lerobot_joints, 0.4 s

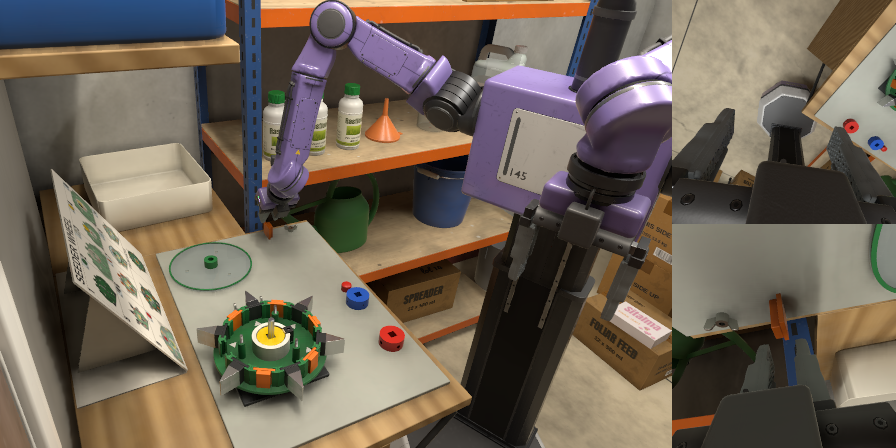R joints 150 55 -39 114 54 51 146, 219 -629 75, -24 -52 -82, 91 -42 0, 24. L joints 156 -2 18 83 20 -88 44, 525 124 422, 0 0 -100, 0 -100 0, 94. Torso joints 828. Base. Camera 1067 184 770, -70 -49 -52, -61 79 7
{"right_j1.pos": 150.1, "right_j2.pos": 54.7, "right_j3.pos": -38.7, "right_j4.pos": 113.8, "right_j5.pos": 54.3, "right_j6.pos": 51.0, "right_j7.pos": 145.6, "right_grip.pos": 25, "left_j1.pos": 156.3, "left_j2.pos": -2.1, "left_j3.pos": 17.6, "left_j4.pos": 83.2, "left_j5.pos": 20.3, "left_j6.pos": -87.5, "left_j7.pos": 44.1, "left_grip.pos": 100, "t1.pos": 828.3, "forward.pos": 0.0, "left.pos": 0.0, "turn_left.pos": 0.0}

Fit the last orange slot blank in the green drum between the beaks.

{"right_j1.pos": 148.1, "right_j2.pos": 56.7, "right_j3.pos": -37.0, "right_j4.pos": 112.6, "right_j5.pos": 52.5, "right_j6.pos": 51.7, "right_j7.pos": 146.3, "right_grip.pos": 25, "left_j1.pos": 156.3, "left_j2.pos": -2.2, "left_j3.pos": 17.6, "left_j4.pos": 83.1, "left_j5.pos": 20.3, "left_j6.pos": -87.6, "left_j7.pos": 44.2, "left_grip.pos": 100, "t1.pos": 828.2, "forward.pos": 0.2, "left.pos": 0.1, "turn_left.pos": 0.0}
